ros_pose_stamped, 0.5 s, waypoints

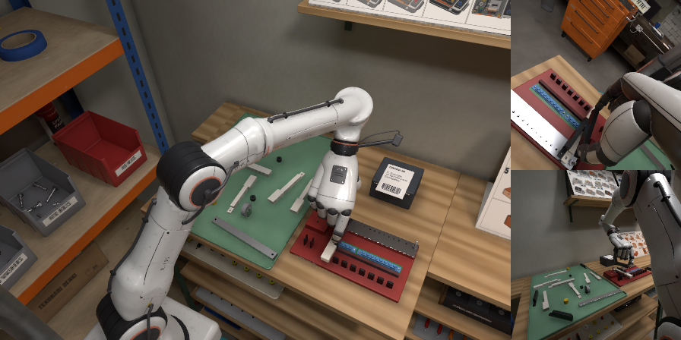R 509 -300 984, 6 1 -100, -99 -13 -6, 55, tips 22 15 177, 21 117 178, 9 64 89, -14 61 80, -31 60 73. Base. Camera -86 -450 1801, 58 38 -71, 47 -88 -9
pose: {position: {x: 0.5088, y: -0.3000, z: 0.9837}, orientation: {x: -0.750, y: 0.661, z: -0.020, w: 0.025}}
gripper: {position: 0.0547}
thumb: {thumb_x: 0.0215, thumb_y: 0.0147, thumb_z: 0.1768}
index: {index_x: 0.0210, index_y: 0.1171, index_z: 0.1781}
middle: {middle_x: 0.0088, middle_y: 0.0642, middle_z: 0.0890}
ring: {ring_x: -0.0141, ring_y: 0.0611, ring_z: 0.0796}
little: {little_x: -0.0313, little_y: 0.0596, little_z: 0.0725}
base: {forward: 0.0000, left: 0.0000, turn_left: 0.000}

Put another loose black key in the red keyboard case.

pose: {position: {x: 0.5151, y: -0.3321, z: 0.9571}, orientation: {x: -0.676, y: 0.737, z: -0.023, w: 0.024}}
gripper: {position: 0.0388}
thumb: {thumb_x: 0.0225, thumb_y: 0.0247, thumb_z: 0.1759}
index: {index_x: 0.0223, index_y: 0.1073, index_z: 0.1770}
middle: {middle_x: 0.0088, middle_y: 0.0643, middle_z: 0.0889}
ring: {ring_x: -0.0143, ring_y: 0.0615, ring_z: 0.0792}
little: {little_x: -0.0308, little_y: 0.0596, little_z: 0.0726}
base: {forward: -0.0001, left: -0.0001, turn_left: 0.000}
